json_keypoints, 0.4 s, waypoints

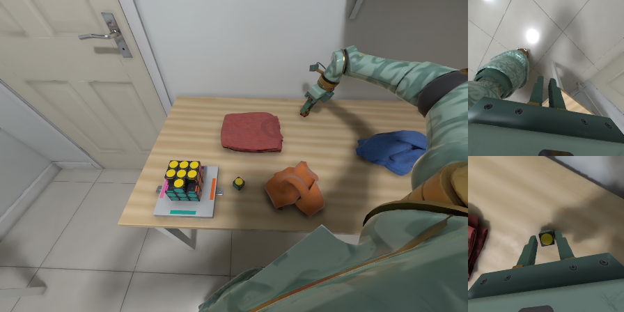R 553 -609 36, 24 3 -97, 12 -99 0, 36. L 373 311 182, -1 0 -100, 100 -8 -1, 12. Base. Head -30 52. Camera 203 -38 449, 53 -31 -79, -50 -87 0
{"right": {"points": [523.9, -612.8, 152.2, 549.4, -580.9, 35.9, 556.3, -636.4, 35.7]}, "left": {"points": [374.0, 310.9, 302.5, 388.9, 309.9, 182.3, 357.0, 312.4, 182.6]}, "base": [0.0, 0.0, 0.000], "head": [-0.522, 0.909]}

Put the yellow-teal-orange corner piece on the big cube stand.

{"right": {"points": [523.8, -612.7, 148.2, 549.4, -580.9, 31.9, 556.3, -636.4, 31.7]}, "left": {"points": [373.4, 312.1, 302.3, 388.7, 310.4, 182.3, 356.8, 313.0, 182.4]}, "base": [0.0, -0.1, 0.000]}
